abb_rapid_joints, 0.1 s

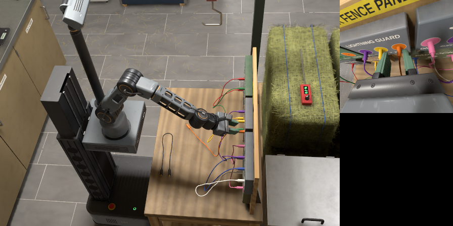R joints 15 27 93 -102 -22 -82, 686 -90 280, 84 16 -52, 11 -98 -14, 32. Torso joints 524. Base. Camera 699 -1162 1812, -17 59 -79, 98 14 -10
MoveAbsJ [14.5,26.6,92.7,-101.9,-22.2,-82.1], vmax, fine, tool0;
g_MoveTo 31.6;
Set_torso [524.0];
Set_base [0.0,0.0,0.0];

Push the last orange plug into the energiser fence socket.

MoveAbsJ [17.8,22.4,98.3,-101.4,-34.2,-91.4], vmax, fine, tool0;
